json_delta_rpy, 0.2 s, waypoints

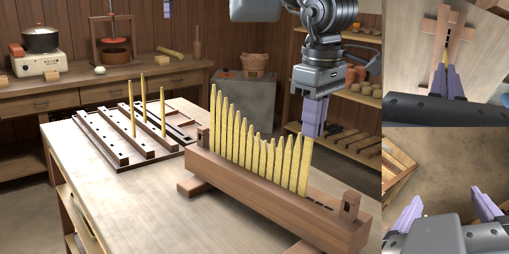R 397 -431 1193, 0 0 -100, 0 -100 0, 94. L -55 863 1114, 0 0 -100, 71 71 0, 6. Base. Camera 114 1488 1376, 8 -92 -39, -100 -9 -1

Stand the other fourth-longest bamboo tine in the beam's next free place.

{"left": {"position": {"x": 0.5, "y": 0.4, "z": -3.1}, "grip": 0.00}}
